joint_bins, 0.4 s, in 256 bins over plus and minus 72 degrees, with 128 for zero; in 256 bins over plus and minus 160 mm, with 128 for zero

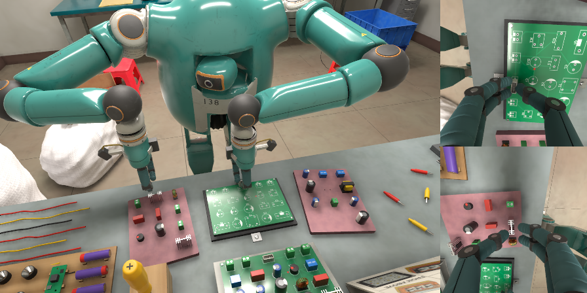R joints 55 71 -39 132 -98 99 64, 347 -246 92, -1 -1 -100, -100 -9 1, 14, tips 0 -16 145, 12 15 146, -12 15 146. L joints 96 34 -84 109 -96 80 95, 361 -2 48, -3 1 -100, 100 -1 -3, 4, tips 0 11 145, 12 -10 146, -12 -10 147. Torso joints 457. Base. Camera 808 -127 594, -73 11 -67, 19 98 -4

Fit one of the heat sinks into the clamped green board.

129 127 127 128 128 129 129 31 128 128 128 128 128 128 128 128 128 127 128 128 126 129 127 126 0 128 128 128 128 128 128 128 128 128 128 128 128 128
